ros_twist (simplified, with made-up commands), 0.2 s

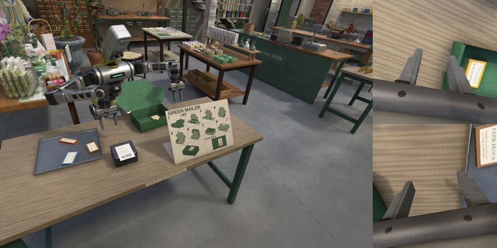R 478 -273 118, 9 0 -100, -12 -99 -1, 68. L 543 219 161, 30 -4 -95, -15 -99 0, 40. Base. Camera 1441 -653 806, -56 61 -56, 70 71 7

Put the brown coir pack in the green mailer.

right_twist: {linear: {x: 0.003, y: -0.243, z: -0.083}, angular: {x: 0.00, y: 0.00, z: 0.00}}
right_gripper: {position: 0.068}
left_twist: {linear: {x: 0.000, y: 0.000, z: 0.000}, angular: {x: 0.00, y: 0.00, z: 0.00}}
left_gripper: {position: 0.040}
cmd_vel: {linear: {x: 0.000, y: 0.000}, angular: {z: 0.00}}
